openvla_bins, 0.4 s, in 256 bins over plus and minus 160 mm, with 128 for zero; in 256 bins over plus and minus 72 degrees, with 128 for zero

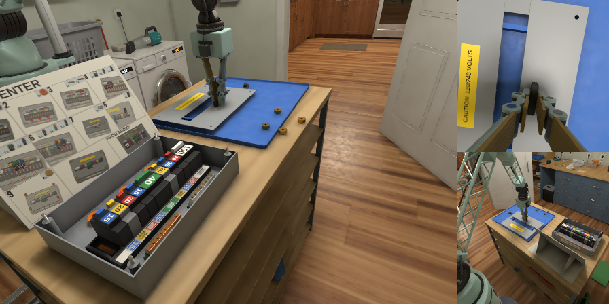R -38 -202 1008, 9 83 55, 88 19 -43, 13. Base. Camera 1312, -9 -83 -55

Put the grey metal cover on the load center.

124 95 105 127 116 120 0 128 128 128
